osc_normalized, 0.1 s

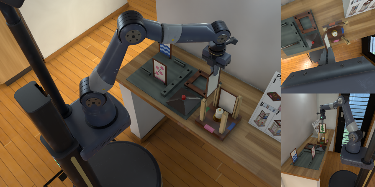R 510 -291 342, 1 0 -100, 6 -100 1, 3. Base. Camera -236 -778 1298, 36 52 -78, 73 -67 -11

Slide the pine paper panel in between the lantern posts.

[-0.004, -0.003, -0.011, 0.000, 0.000, 0.000, 1.00, 0.000, 0.000, 0.000]
